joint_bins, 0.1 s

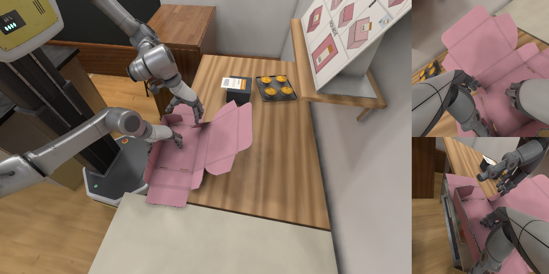R joints 34 41 -71 109 30 -57 33, 517 -97 848, -10 -12 -99, 69 70 -15, 103, tips 9 -6 133, 25 112 135, 7 114 135, -11 113 131. L joints 35 14 -50 99 18 -100 71, 568 19 927, -30 -6 -95, -94 -17 30, 104, tips 9 10 133, 25 -113 134, 6 -113 135, -12 -114 131. Torso joints 875. Base. Camera 812 -436 1478, -18 55 -81, 96 27 -3

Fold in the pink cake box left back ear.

128 128 128 128 128 128 128 255 128 128 128 128 128 128 128 128 128 128 128 128 120 137 130 145 127 132 123 255 128 128 128 128 128 128 128 128 128 128 128 128 128 128 128 128
